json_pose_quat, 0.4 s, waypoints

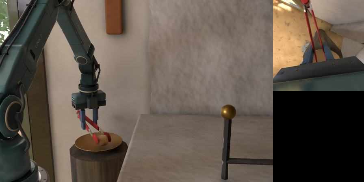R 387 334 854, 1 8 -100, 98 -17 -1, 33. Camera -135 -607 1243, 60 76 -24, 78 -62 -1
{"arm": {"position": [0.387, 0.334, 0.854], "rotation": [0.028, -0.766, -0.642, -0.029], "gripper": 0.033}}

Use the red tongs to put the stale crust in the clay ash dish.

{"arm": {"position": [0.387, 0.334, 0.843], "rotation": [0.028, -0.766, -0.642, -0.025], "gripper": 0.048}}
